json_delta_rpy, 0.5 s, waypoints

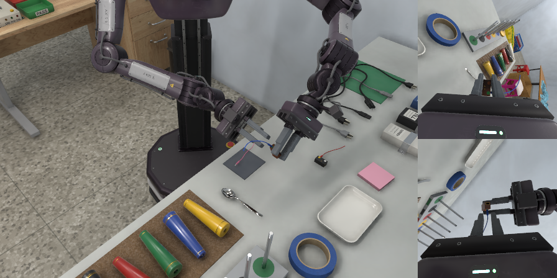R 608 154 185, 82 58 -2, -43 63 65, 16. L 656 191 181, 57 -58 -58, -7 -74 67, 18. Camera 1262 -36 850, -71 6 -70, 8 100 0

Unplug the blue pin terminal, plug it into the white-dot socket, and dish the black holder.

{"right": {"position": {"x": 12.4, "y": 8.5, "z": -0.6}, "rotation": {"roll": 0.0, "pitch": 0.1, "yaw": 0.0}, "grip": 0.00}, "left": {"position": {"x": 0.2, "y": 0.2, "z": -0.1}, "grip": 0.00}}
